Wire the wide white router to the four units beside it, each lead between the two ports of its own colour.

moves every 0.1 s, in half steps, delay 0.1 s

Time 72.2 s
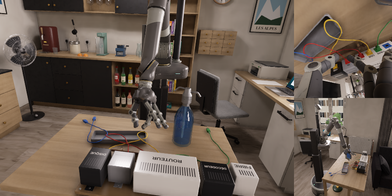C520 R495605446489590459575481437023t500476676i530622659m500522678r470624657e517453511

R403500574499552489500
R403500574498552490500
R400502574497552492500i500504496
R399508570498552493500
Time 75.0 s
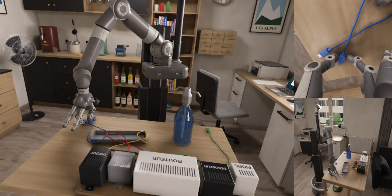C520 R416631496498600503453502412023t500476676i530622659m500522678r470625657e464478518

Rt500505500m500496501
hold
Rt500505500m500495500
R503506503t500505500m500495500
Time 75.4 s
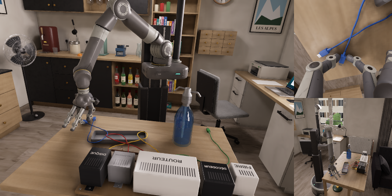C520 R416631496498600502453501412017t500480676i530624657m500520678r470625657e464478518

Rt500507497i500499501m500488495r500499500
Rt500522489i500494505m500465482r500496503
Rt500535479i500493506m500448464r500493506
Rt500538476i500492506m500444459r500493505
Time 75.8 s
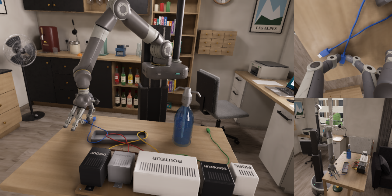C520 R416631496498600503453502412011t500483675i530621660m500517677r470618662e463478518

Ri500492506r500494504
Ri500492506r500496503
Rt500536478i500492505r500499500
Ri500492505r500501499
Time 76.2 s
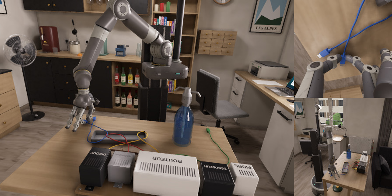C520 R416631496498600503453501412010t500484674i530612667m500517677r470608671e463478518

R501500499i500492505
R506486497i500492505r500503498
R512468492i500492504
R533456479497494503500
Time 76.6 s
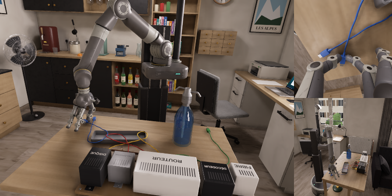C520 R416629496498600503453501412010t500484674i530602673m500517677r470604673e464477518

R555454466493488510500i500495502
R574452454485476522500
R589450446479462529500
R596448444476452529500
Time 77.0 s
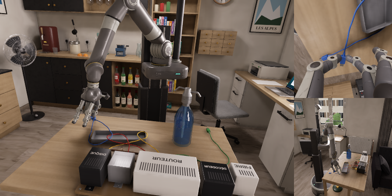C520 R429619487487599493467489406010t500484674i530596676m500517677r470605672e475466519

R596452444477448528500
R596456442483448522500
R598460437491450516500
R596468436498450511500
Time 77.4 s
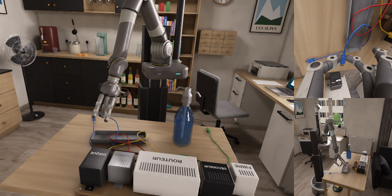C520 R451608474475592471508472404010t500484674i530596676m500517677r470605672e491454523

R597476434502450507500
R597484434503450506500
R599492433505450507500
R600498432503450508500
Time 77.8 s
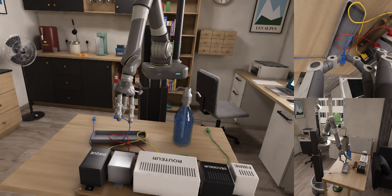C520 R473603459482591464546475415010t500484674i530596676m500517677r470605672e503450521

R600502432502450507500
R599502430500450508500
R597500429500450508500
R598504427503450508500
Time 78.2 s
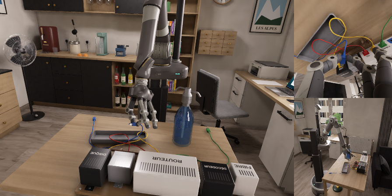C520 R495603444490591460576481438010t500484674i530596676m500517677r470605672e513452515

R597508429506452508500
R596518430513452506500
R594526432522450506500
R590536433530450503500e477564433
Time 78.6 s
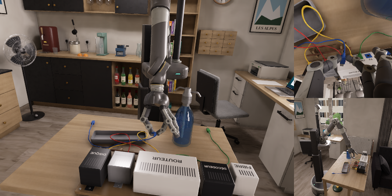C520 R517606428499594466595490470010t500484674i530596676m500517677r470605672e517457507

R586542438535454500500e479580425
R581544447531464499500e494586427
R571542454523474499500
R560536460513486498500
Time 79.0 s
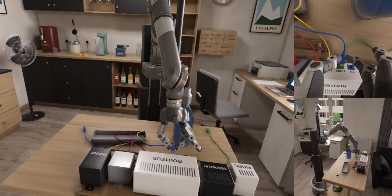C520 R535616416505599490600495500010t500484674i530596676m500517677r470605672e515473491

R545532465504496498500
R528526472500498500500
R513520477
R503510484
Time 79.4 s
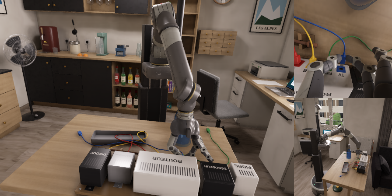C520 R544622409506600495600495504010t500484674i530596676m500517677r470605672e519486483

hold
R500498500
hold
Rt500536479i500499501m500444458
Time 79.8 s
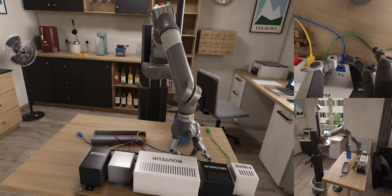C520 R544623407506600494600494504010t500484674i530596676m500517677r470605672e520488482

hold
hold
R498500493
R497500486500502497500
R497500486
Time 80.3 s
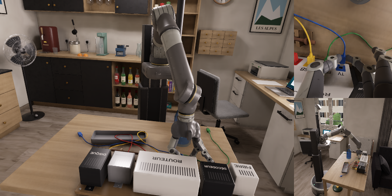C520 R544623406506600494600494504010t500484674i530595677m500517677r470605672e520488481

R497500489
R500500492
R500500492
R500500492
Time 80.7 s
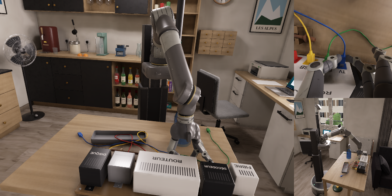C520 R544623404507600494600493503010t500484674i530595677m500517677r470605672e519490481

hold
R498498496
hold
hold
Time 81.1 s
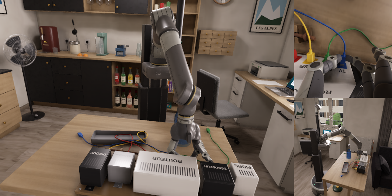C520 R544623403507600494600493503010t500484674i530595677m500517677r470605672e519491480

hold
R500500492494500500500
R498500487490500502500
R499500486487500502500
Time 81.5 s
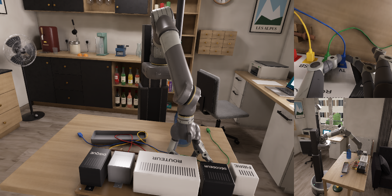C520 R544623403507599492600493503010t500484674i530595677m500517677r470605672e519490480

R499500483486500503500
R498500479490500502500
R499500475
R497500470t500536477m500445459
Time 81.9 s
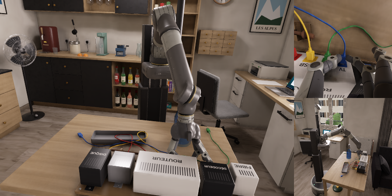C520 R544623401505599486600495504009t500484674i530595677m500517677r470605672e520489481

R499500472
R497500468
R498500463
R497500462
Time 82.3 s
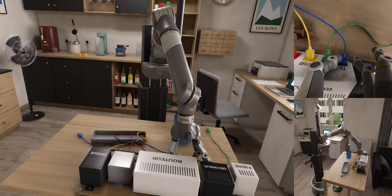C520 R544623401506599487600495503009t500485673i530595677m500518677r470605672e520490480

hold
hold
hold
R499500480
R503500494
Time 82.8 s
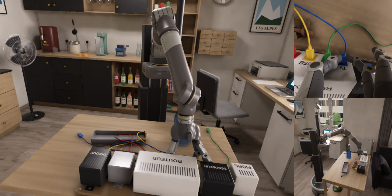C520 R543623400506599487600495504009t500485673i530595677m500518677r470605672e520490480

R503500500
R501502501t500528485m500454472r500502499
R503502500t500510496m500483494r500501500
R503500497t500499500m500500501
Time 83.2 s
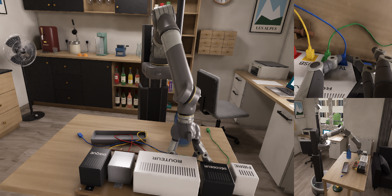C520 R544623401506599485600495504010t500485673i530595677m500518677r470606672e520488481

Rt500498500m500502500
R503502497t500498499m500503499
R504498498t500497499m500503499
R506492500t500498500i500509496m500501500r500504498
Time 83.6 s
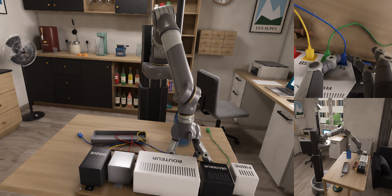C520 R544623401505599485600495504016t500481674i530595677m500520677r470606672e520488481

R503480506
R494468516r500507496
R473460530497502500500i500504497m500499500r500506496
R452458541494508500500t500499501i500511493r500509493
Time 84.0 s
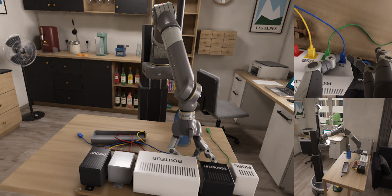C520 R544619402505599485600495504019t500479674i530603673m500522677r470610669e520485483

R432458551487522499500t500498502i500516489m500500501r500509492
R418460561476538497500t500497502i500513490m500501501r500509493
R407466564470550494500i500509493r500509492
R404472561470556492500i500507494r500509492
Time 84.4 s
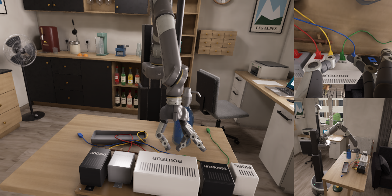C520 R530610412503596473599494488021t500477675i530617663m500522678r470616664e517468495

R399482554478560488500r500505496
R395488550485558487500i500502498r500503497
R390494546492558485500i500503497r500505496
R390498543498558485500r500503497
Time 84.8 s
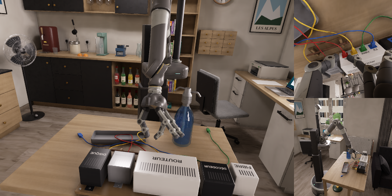C520 R507605425495590456583480449022t500477676i530622660m500522678r470622660e518458505

R391500539499558486500
R390500538497558486500
R389502539497558486500
R389506539497558486500
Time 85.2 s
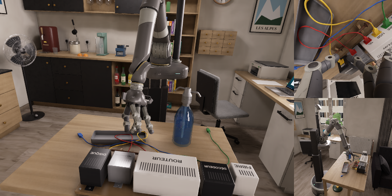C520 R483605434486590458550470419022t500477676i530622659m500522678r470624657e508457509

R391514539497558486500
R393518541497558486500
R394522542505560483500
R394522539517560478500
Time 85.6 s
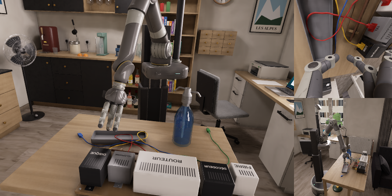C520 R459608443479591464506464407022t500477676i530622659m500522678r470624657e497459511

R405522533526554475500
R416520527530548473500
R422518526529540475500e467562459
R425520526526532478500
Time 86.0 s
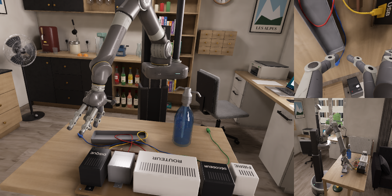C520 R437613451487598488461483410022t500476676i530622659m500522678r470624657e489468505

R435522524518520484500
R444522522508510491500
R464524516503504497500
R483524509
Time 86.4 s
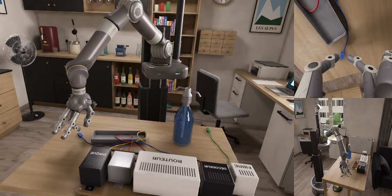C520 R423617457499600503445502417022t500476676i530622659m500522678r470624657e480481500

R494518503
hold
hold
hold
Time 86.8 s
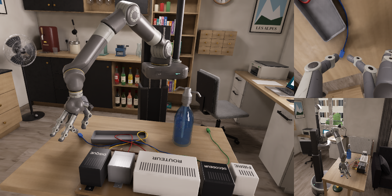C520 R420621458499600503445502417022t500476676i530622659m500522678r470624657e477484500

hold
hold
R501520501500502500500
R500538503
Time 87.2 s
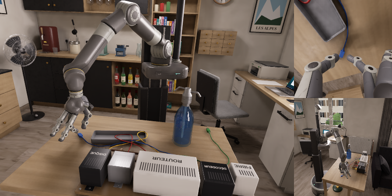C520 R420621458499600503444502417022t500476676i530622659m500522678r470624657e477484500

R499544501
R500536500
R501526501
R500514500
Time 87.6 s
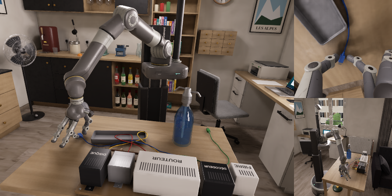C520 R420630458499600503444502417022t500476676i530622659m500522678r470624657e475489498

R500508500
Rt500499500
R501506501t500504500i500503497m500497500
Rt500505500m500496500
hold
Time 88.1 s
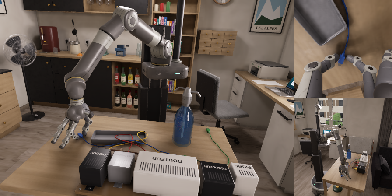C520 R420631458499600503444502417021t500476676i530622659m500521678r470624657e475490498

Rt500505500i500503497m500496501
Rt500501500m500501500
Rt500516493i500501499m500478490r500497503
Rt500530484i500498501m500457474r500493506
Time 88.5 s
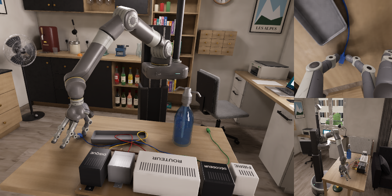C520 R420631458499600503444502417016t500479676i530621660m500518678r470624657e475490498

Rt500540475i500495504m500446459r500493506
Rt500538477i500494505m500447460r500492506
Ri500495503r500492506
Ri500496503r500492506
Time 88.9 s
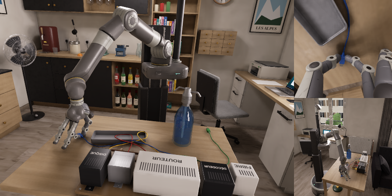C520 R420631458499600503444502417010t500482674i530613667m500515676r470617663e475490498

Ri500496502r500492505
Ri500494503r500492505
R500500500i500496502r500492505
R503484500i500493504r500492505
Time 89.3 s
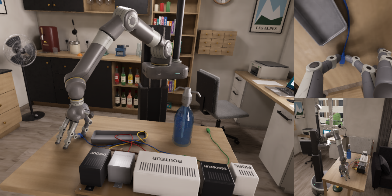C520 R420631458499600503444502417010t500482674i530607671m500515676r470607670e475490498

R506464500499500501500i500493504r500494503
R516438501496496504500
R526422502493490507500
R536412505484478515500t500537479i500498501r500497501e549404544
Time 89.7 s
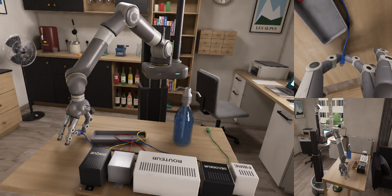C520 R422624458497600502445500417010t500482674i530599675m500515676r470599675e478483500

R541410508476468521500e550392567
R553412507473460524500
R568414502471454525500
R585424496476450524500
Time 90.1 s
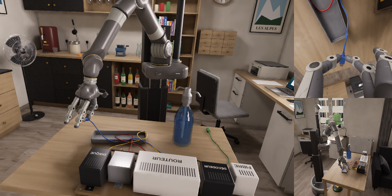C520 R431604459484597483467478408009t500483674i530598675m500515676r470596676e488461514

R600438491484446521500
R610458483492446515500
R614474479499448510500
R615484472503448508500
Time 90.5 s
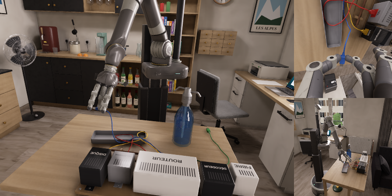C520 R452590457480591462509463407009t500483674i530598675m500515676r470596676e496447532

R616490462505448510500
R612494451505450510500
R609498445503450508500
R603502437502448510500
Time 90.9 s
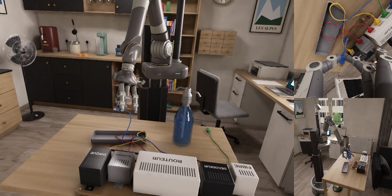C520 R478587448489590459547468418009t500483674i530598675m500515676r470596676e504444532

R599504430501448511500
R597508423502448510500
R594512420502448510500
R593514422508450510500
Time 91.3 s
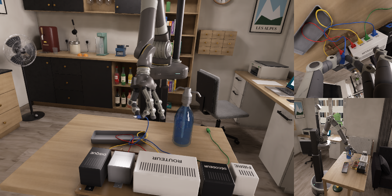C520 R500588433498591458578475443009t500483674i530598675m500515676r470596676e508447523

R594520426517450510500e524542430
R597528432527448511500
R599534441535450513500
R601542451534456510500
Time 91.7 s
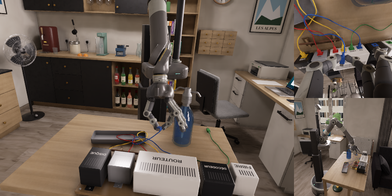C520 R521593417505596471596488476009t500483674i530598675m500515676r470596676e512457507

R603550464527468506500
R604558475519480503500
R600562485
R594562491
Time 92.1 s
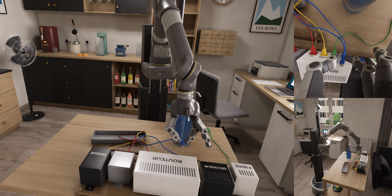C520 R544604409504600494600496500009t500483674i530598675m500515676r470596676e522474490

R585556493t500536479i500499500m500446459r500499500
R573550494
R559544494i500498500
R543534491
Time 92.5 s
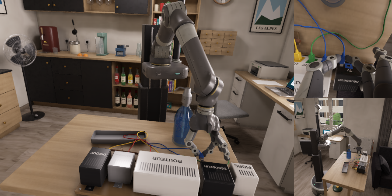C520 R563617407504600494600496500009t500482674i530597676m500515676r470595676e533485483

R525526485
R511518485
hold
hold
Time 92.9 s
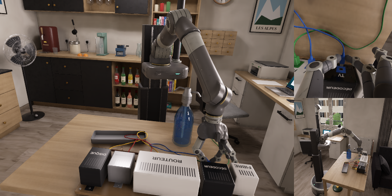C520 R570623405504600494600496500009t500482674i530595676m500515676r470595676e538492480

hold
hold
R499500489500498500500
R499498480
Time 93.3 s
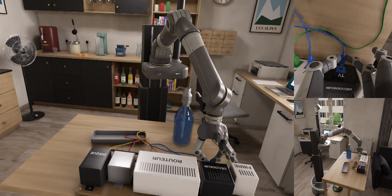C520 R570623405504600494600496500009t500482674i530595676m500515676r470595676e538492480

R498500482
R499500486
R500500492
R498500493
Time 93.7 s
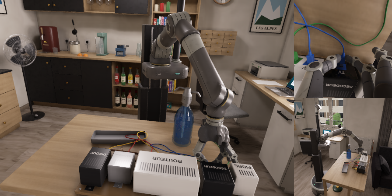C520 R569623401504600494600496501009t500482674i530595676m500515676r470595676e537495479

R498500493
R498498493
hold
hold
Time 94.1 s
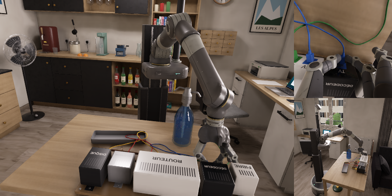C520 R569623400504600494600496501009t500482674i530595676m500515676r470595676e538496478

R500500492496500502500
R499500486490500502500
R499498483485500502500
R498500482487500502500
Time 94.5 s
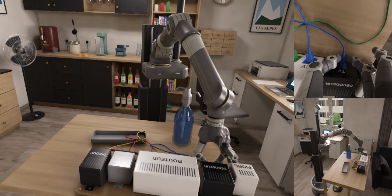C520 R569623399503600491600497501009t500482674i530595676m500515676r470595676e538495479

R499500477490500502500
R499498472t500537478i500499501m500447460
R497498468
R497498462
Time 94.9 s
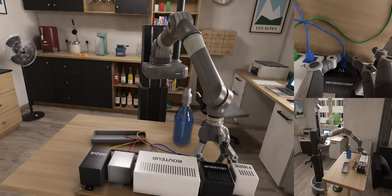C520 R569624399502599486600498501009t500482674i530595676m500515676r470595676e539494479

R497498459
R498500463
hold
R500498470
